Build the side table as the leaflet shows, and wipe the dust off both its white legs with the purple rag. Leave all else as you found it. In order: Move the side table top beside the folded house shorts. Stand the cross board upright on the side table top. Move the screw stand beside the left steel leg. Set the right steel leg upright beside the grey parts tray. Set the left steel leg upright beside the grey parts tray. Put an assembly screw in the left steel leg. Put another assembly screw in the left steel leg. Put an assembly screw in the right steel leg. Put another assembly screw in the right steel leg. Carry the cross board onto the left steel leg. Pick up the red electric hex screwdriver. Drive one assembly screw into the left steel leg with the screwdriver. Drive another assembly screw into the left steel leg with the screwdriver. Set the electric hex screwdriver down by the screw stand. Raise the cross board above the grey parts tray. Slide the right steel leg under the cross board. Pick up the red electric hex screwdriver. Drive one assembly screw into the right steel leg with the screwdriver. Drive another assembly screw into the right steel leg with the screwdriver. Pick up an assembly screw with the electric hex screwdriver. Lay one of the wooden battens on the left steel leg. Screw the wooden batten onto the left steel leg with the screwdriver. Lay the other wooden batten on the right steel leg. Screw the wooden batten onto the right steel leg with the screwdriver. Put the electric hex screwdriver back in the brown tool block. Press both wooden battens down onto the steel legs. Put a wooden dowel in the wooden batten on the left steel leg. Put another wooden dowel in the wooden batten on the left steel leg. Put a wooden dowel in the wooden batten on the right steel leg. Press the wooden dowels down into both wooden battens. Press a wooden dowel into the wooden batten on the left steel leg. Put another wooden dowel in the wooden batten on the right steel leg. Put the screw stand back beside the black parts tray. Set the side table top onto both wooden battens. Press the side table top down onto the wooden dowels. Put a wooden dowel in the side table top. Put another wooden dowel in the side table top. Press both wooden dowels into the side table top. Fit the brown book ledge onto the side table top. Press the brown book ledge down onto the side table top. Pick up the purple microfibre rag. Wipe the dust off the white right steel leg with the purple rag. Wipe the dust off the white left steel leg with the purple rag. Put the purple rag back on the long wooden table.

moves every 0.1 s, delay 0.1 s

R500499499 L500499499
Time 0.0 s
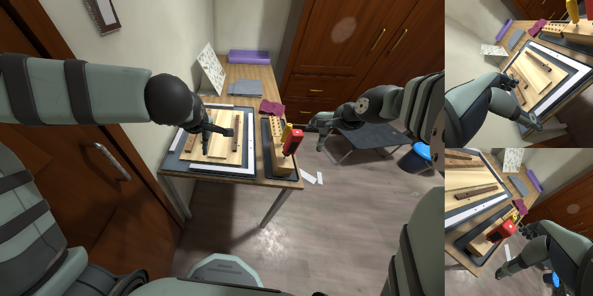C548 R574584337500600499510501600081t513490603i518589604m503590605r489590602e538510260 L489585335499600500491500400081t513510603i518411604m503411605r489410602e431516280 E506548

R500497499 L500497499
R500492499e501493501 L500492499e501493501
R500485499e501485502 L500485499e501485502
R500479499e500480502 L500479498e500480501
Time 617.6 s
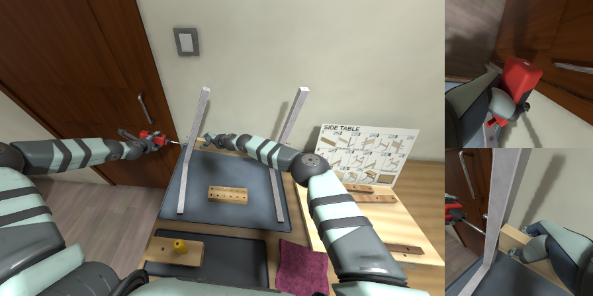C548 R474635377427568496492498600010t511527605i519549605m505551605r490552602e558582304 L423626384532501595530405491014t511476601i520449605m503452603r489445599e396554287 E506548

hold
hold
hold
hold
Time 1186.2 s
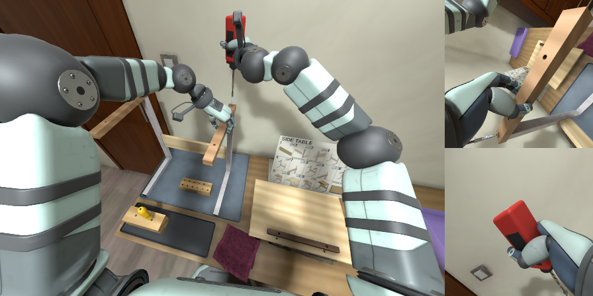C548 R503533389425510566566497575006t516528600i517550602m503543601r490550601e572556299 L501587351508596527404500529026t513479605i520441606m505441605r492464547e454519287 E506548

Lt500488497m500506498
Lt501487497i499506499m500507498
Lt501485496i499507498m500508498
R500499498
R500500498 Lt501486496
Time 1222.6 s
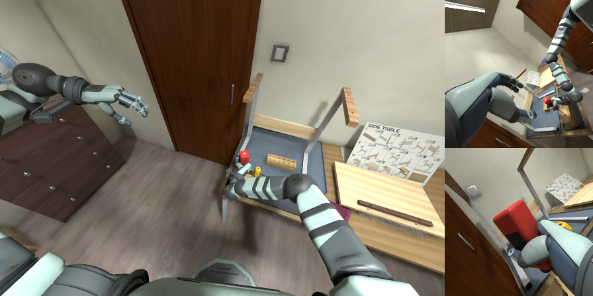C547 R525652372476508597597494524006t517528600i517550602m504543601r490550601e559601301 L441564337550586505414550493052t513493604i520429606m505428605r492466555e396535271 E506548

hold
hold
hold
hold
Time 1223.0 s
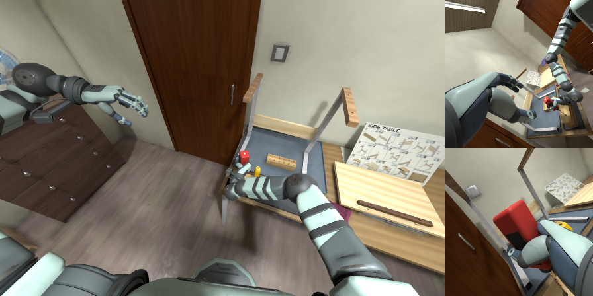C547 R525652372476508597597494524006t517528600i517550602m504543601r490550601e559601301 L441564337550586505414550493052t513493604i520429606m505428605r492466555e396535271 E506548

hold
hold
hold
hold
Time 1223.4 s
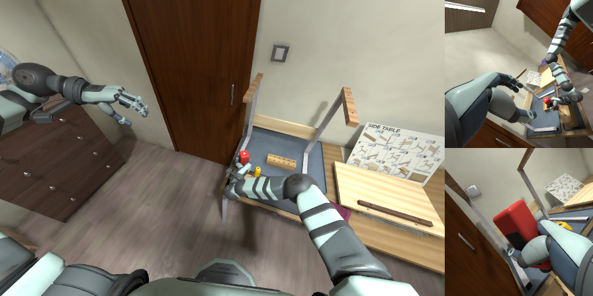C547 R525652372476508597597494524006t517528600i517550602m504543601r490550601e559601301 L441564337550586505414550493052t513493604i520429606m505428605r492466555e396535271 E506548

hold
hold
hold
hold
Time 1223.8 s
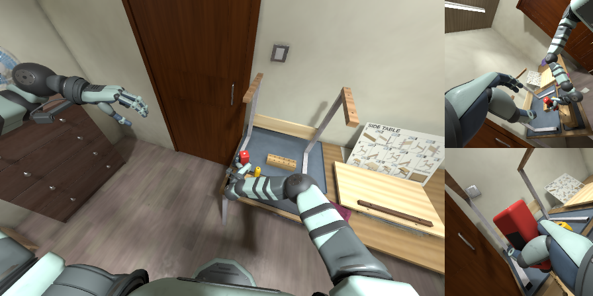C547 R525652372476508597597494524006t517528600i517550602m504543601r490550601e559601301 L441564337550586505414550493052t513493604i520429606m505428605r492466555e396535271 E506548

hold
hold
hold
hold
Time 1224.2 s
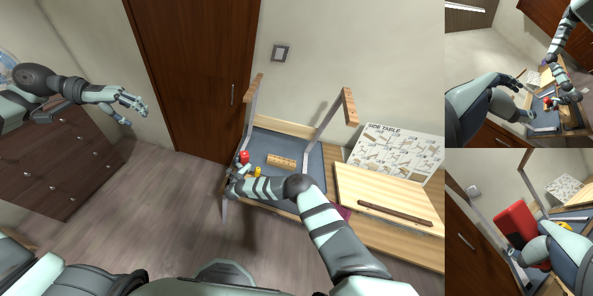C547 R525652372476508597597494524006t517528600i517550602m504543601r490550601e559601301 L441564337550586505414550493052t513493604i520429606m505428605r492466555e396535271 E506548

hold
hold
hold
hold
